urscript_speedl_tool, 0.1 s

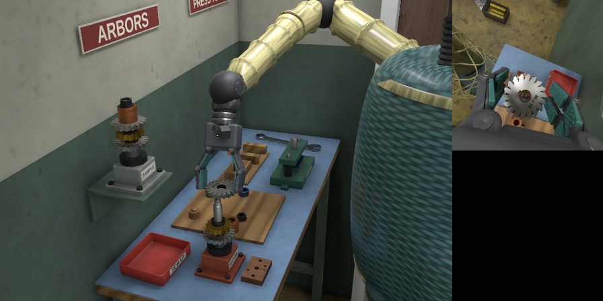R -34 541 963, -11 90 -43, -96 1 27, 78. Camera 774, -1 42 91, 100 3 0

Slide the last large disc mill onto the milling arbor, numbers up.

speedl(in_tool([0.050, 0.010, 0.034, 0.23, 0.04, -0.52]), a=5)
rq_move(90)
